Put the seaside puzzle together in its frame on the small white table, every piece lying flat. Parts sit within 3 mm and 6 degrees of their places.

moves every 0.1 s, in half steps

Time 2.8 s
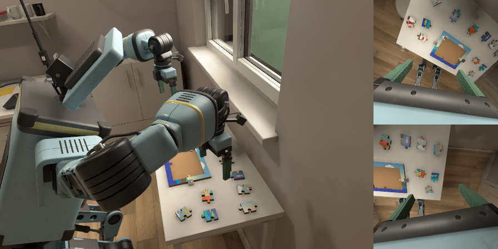C533 R506625386499600500549500413110e461566323 L470609478500600500550500413110e408570522

hold
B500502498
B502505492
B503511485
B505517477
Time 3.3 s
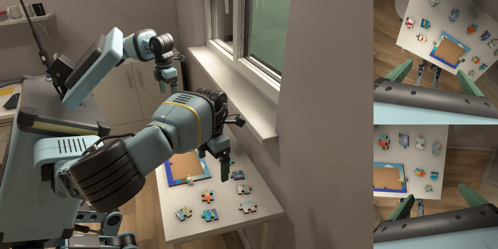C533 R505625384499600500546500411110e458566323 L471609478500600500547500412110e410570523

B507522470
B508526464
B509530459
B510532454
B511534452
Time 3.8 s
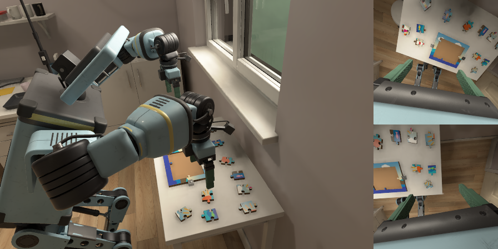C533 R495625379499600500532500405110e442566325 L476608477500600500533500406110e421570530

B512536450
B512536449
B511535450
B511534452
B510532456
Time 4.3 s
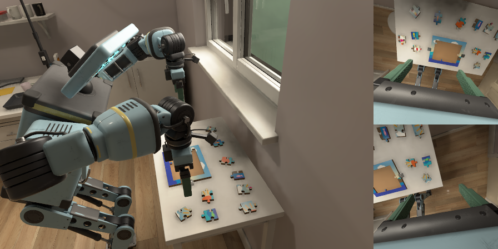C533 R483625374499600500514500401110e420566332 L482608474500600500515500401110e439570536

B509528460
B507524465
B506520471
B505516478
B503511486
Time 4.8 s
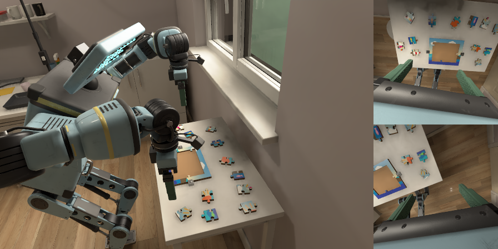C533 R476625373499600500503500400110e407566338 L486609472500600500504500400110e450570539

B501505494
hold
hold
hold
hold
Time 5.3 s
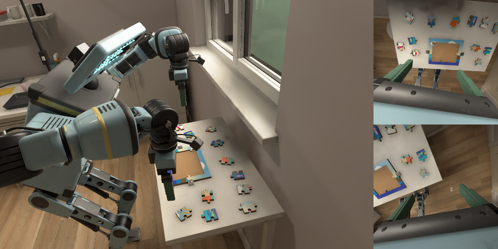C533 R475625373499600500503500400110e406566339 L486609472500600500504500400110e451570539

hold
hold
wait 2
R500500498500500498500
R501500494503502497500
R500498490503502497500e487504493
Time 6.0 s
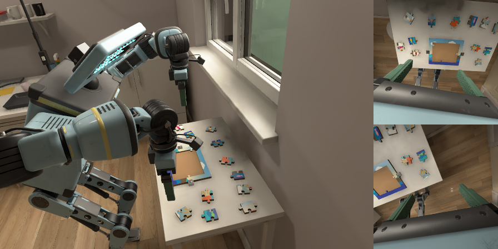C533 R475625372501600501502501400110e405567338 L486609472500600500504500400110e451570539

R501498486503502495500e483502494
R502498484506504491500e478504490
R502498482509504490500e475510486
R503498480509504490500e473514483
R503500478509504488500e473518483
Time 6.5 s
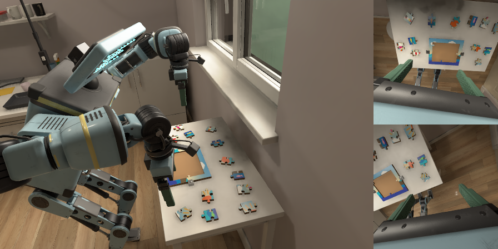C533 R476624368508599507499507400110e399569335 L486608472500600500504500400110e451570539

R505502479510504486500e469520482
R505502479512504484500e467524482
R507504479514504485500e468528480
R509504482514502483500e468532480
R512506484515502481500e470536480
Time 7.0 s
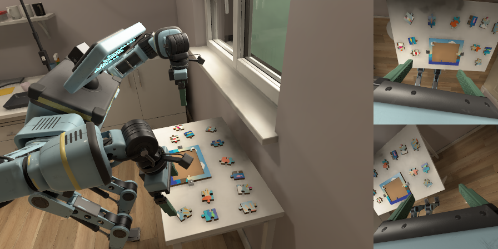C533 R478625362523596518498519402110e391576330 L486608472500600500504500400110e451570539

R513508489515502479500e472546479
R516508492517500480500e476548480
R519508498517498480500e481546483
R521510505517500480500e487550485
R524512512519500480500e496560485
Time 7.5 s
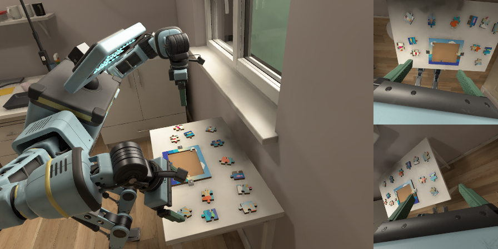C533 R482627361541585532503534406110e385589325 L486609472500600500504500400110e451570539

R525518516520502484500e503564486
R525526523522506493500e511560490
R524534530524510504500e527568492
R522546536525516516500e540572497
R522556546526522529500e553572503
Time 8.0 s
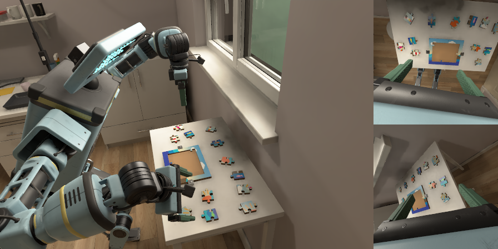C533 R489635368546576546496553416110e390607322 L486608472500600500504500400110e451570539

R516566551523526541500e564566509
R514560551516528543500e568556516
R511554550508528543500e569546521
R507548549504528542500e565532522
R507542549498528541500e566526526
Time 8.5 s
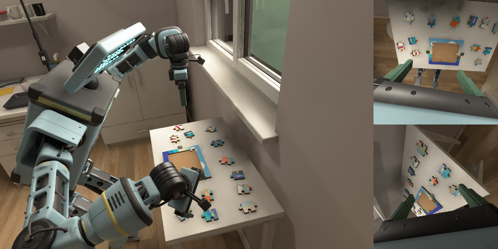C533 R492651381527584548454555430110e408621327 L486609472500600500504500400110e451570539

R508536545493528537500e569522531
R506530543490528535500e564514532
R505526540488528532500e562512534
R508518537485526527500e556504532
R506514534482526524500e556500534
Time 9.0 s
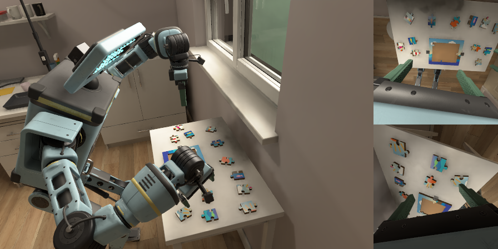C533 R494658393509593534424529442110e425625335 L486609472500600500504500400110e451570539

R507510531479526520500e553496536
R506506526480526516500e547494534
R506502524481524512500e540492530
R505500522482522508500e536492529
R506498518482520506500e534490529
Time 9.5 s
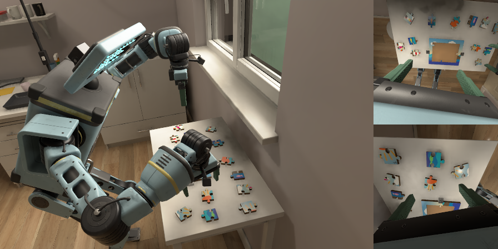C533 R496660400501599515409508458110e437623344 L486609472500600500504500400110e451570539

R506496516483518504500e529488526
R505496512485514503500
R504494509487512501500
R504494507490510500500
R503496505492508500500
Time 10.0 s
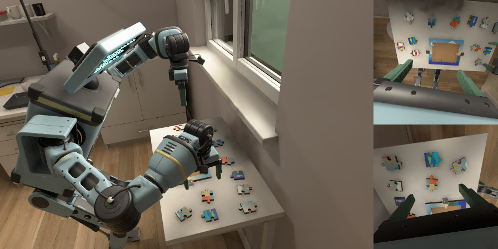C533 R497659403500600502404501470110e443621350 L486609472500600500504500400110e451570539

R501500504
R500500502498502500500
hold
hold
R500500500500500500488 L501502502500500500488
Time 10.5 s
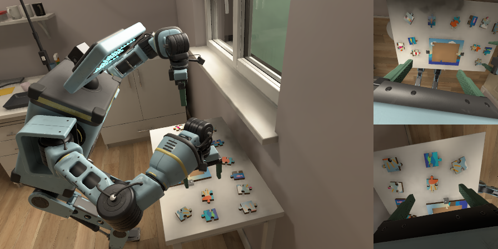C533 R497659403500600500404500473110e444621351 L486609472500600500504500400110e451570539

R502502500 L506514510500502500500
R501508502500502500478 L513530522500506500479
R503516505502506500500 L525558541500512500500
R503520505502510500487 L535582560500516500488
R503522505500510500500 L539592567500518500500
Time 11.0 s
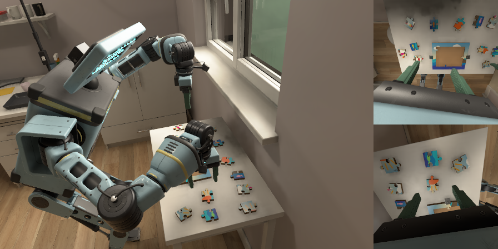C533 R498661404500600501403500477073e444622351 L491620481500600500496500400073e453577547

R505522505500508500488 L539592567500520500488
R505522505500510500500 L540592565500520500500e503548548
R503522505500510500500e501504502 L542592566500518500500
R503522505500510500500 L541590568500518500500
R503522503500510500500 L539590567500518500500
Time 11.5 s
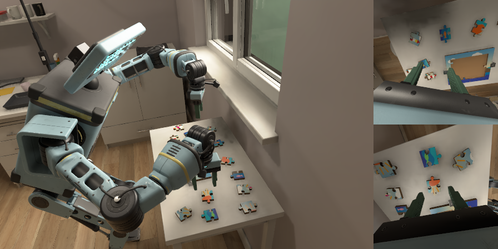C533 R499667405500600500401500486061e445624352 L502645499500600500478500402061e455591559

R503524505500508500500 L540592565500518500500
R503522505500508500500 L540592565500518498500
R503520505500510500500 L536586562500516498500
R503518503500508500500 L532576555500514500500
R503514503500506500500 L524554539500512500500
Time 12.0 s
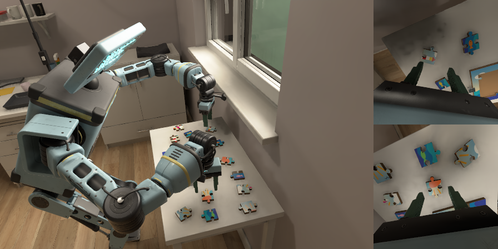C533 R500673406500600500400500494061e445627353 L512669516499600500463500407061e455605566

R502510500 L515534524500508498500
R500508500 L508520510
R500510500 L503514503
R500510500 L500508500
L500504500
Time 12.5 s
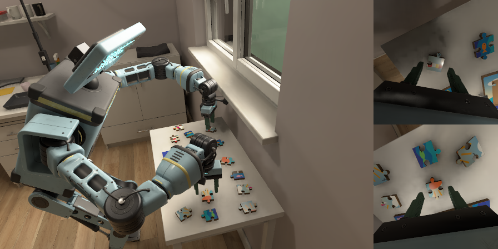C533 R500676407500600500400500495061e445628353 L514675519500600500459500409061e454608566

hold
hold
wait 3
R501510502500502500500
R501518502500502500491
R501522502
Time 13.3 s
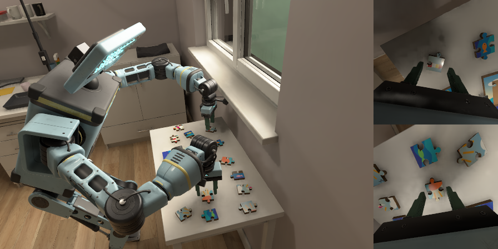C533 R500678407500600500400500496052e445629354 L514675519500600500460500409061e454608566

R501520502
R500516502
R500510500
hold
hold
hold
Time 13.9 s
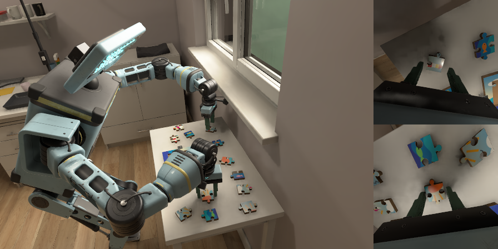C533 R500681407500600500400500496052e445631354 L514675519500600500460500409061e455608566

R500500500500502500484
hold
hold
hold
R500494500
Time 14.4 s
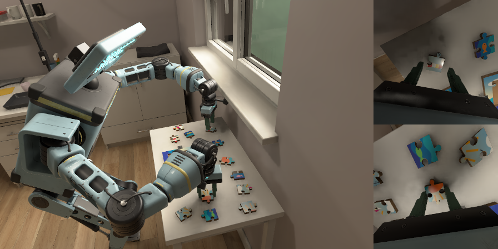C533 R500681407500600500400500497043e445631354 L514675519500600500460500409061e455608566

R500484500
R499480504500492500500
R496482509500478500500
R491484518500456500500e506486501
R485484529500430500500e509484506 Le502494499
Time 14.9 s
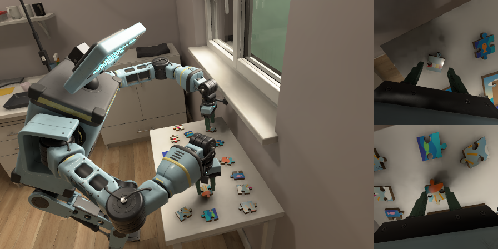C533 R499677410500600500404500473043e446629354 L514675519500600500460500409061e455608566

R480486538500414500500e512490511
R480486540500408500500e511492513
R480490540500408500500e513494515
R480490540500408500500e513492515 L500500500
R480492540500408502500
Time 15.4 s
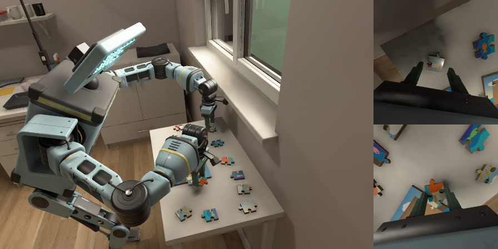C533 R493673421500600500458500409043e449626358 L514675519500600500460500409061e455607566

R480492540500408502500
R480494540500408500500
R480494540500406500500
R480496540500406500500e515492522
R480498540500406500500e515490522
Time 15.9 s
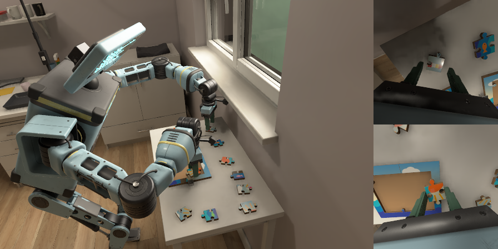C533 R488672432500600500542500409043e453625363 L514675519500600500460500409061e455607566

R480500540500406500500e515494524
R480502540500408500500e514498526
R480500538500408500500e513498524
R480502538500408500500e514494526
R480504538500410500500
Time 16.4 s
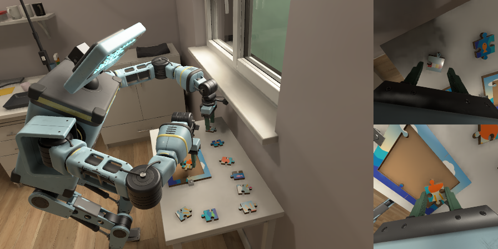C533 R482672443500600500597500474043e456624369 L514675519500600500460500409061e455607566

R483506537500416500500
R487508530500432500500
R489512520500454500500
R494514509500476500500
R499514504
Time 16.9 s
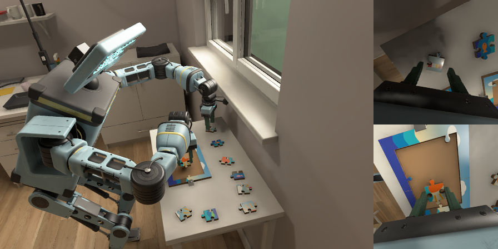C533 R479675448500600501598500520043e458625374 L514675519500600500460500409061e455607566

R500510500
R500506500
hold
hold
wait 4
R500504498 L500504500
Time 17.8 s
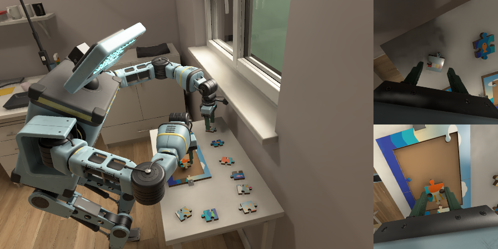C533 R480676448500600501598500519043e458626374 L514675519500600500460500409061e455607566

R503506497 L500508500
R502510499 L501514502
R500510500 L501518502500500500491
R500510500 L501518502
R500508500 L500516500
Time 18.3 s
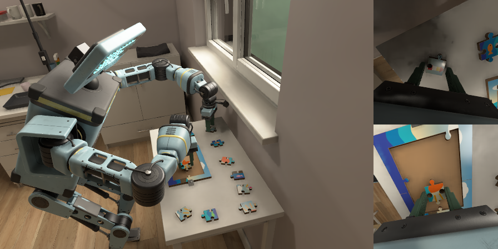C533 R480679448500600501598500519043e458627374 L514679519500600500460500408052e455609566

R500508500 L500512500
R500508500 L500508500
R500506500
hold
hold
R500500500498500500510 L500500500500500500484
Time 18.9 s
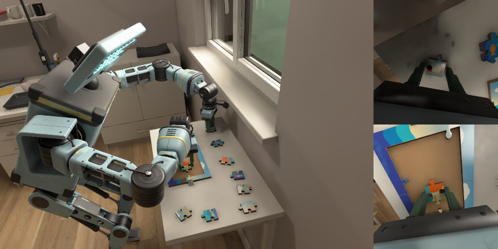C533 R480680448500600501598500519043e458628374 L514681519500600500460500409052e455610566

R500500500498500500505
R500500500500500500500
hold
R500498500
R500492500 L500490500
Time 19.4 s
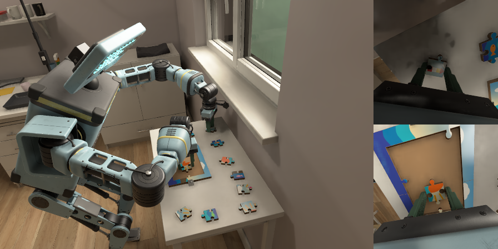C533 R480680448500600500598500519048e458628374 L514681519500600500460500409043e455610566

R499484498500502500504 L499482498500496500500
R498478481500510500500 L496478483500486500500
R497476460500524500504e487482462 L491478463500472502500
R498478425500544500500 L482478430500448502500
R496480396500560500504 L474482403500426500500
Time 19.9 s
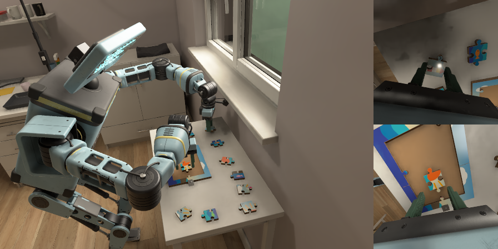C533 R480675439500600500600500501056e455624366 L512675511500600500482500402043e456607562

R496486382500568500500 L471486390500416500500e521482437
R495488377500572500500 L472486388500410500500
R495492377500574500500 L472488388500410500500
R494498379500572500500 L470492388498410501500
R495502384500568500500e424484432 L470492386498410500500
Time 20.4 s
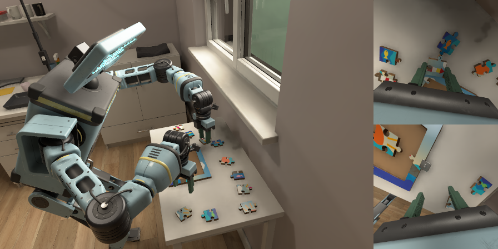C533 R478672407500600500579500439060e436622343 L504672481500600500559500419043e461604543

R494506396500560500500e429484444 L470494388500410500500
R496512423500544500500e447492463 L472498388500410500500
R500518451500530500500 L472502388498410500500
R501518478500514500500 L473504393498414500500
R499514494 L474506403500422500500
